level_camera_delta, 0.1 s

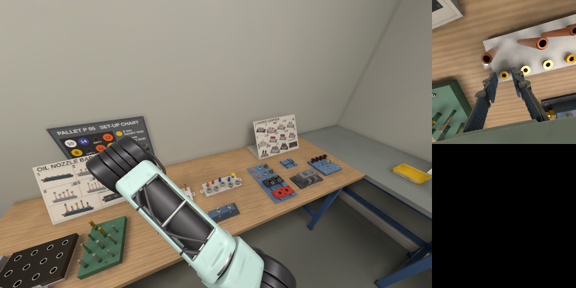R -339 694 447, 0 100 0, 93 0 37, 33. Base. Camera 741, 0 55 83, 100 0 0

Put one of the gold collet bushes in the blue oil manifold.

R500500500500500500467 B500500500
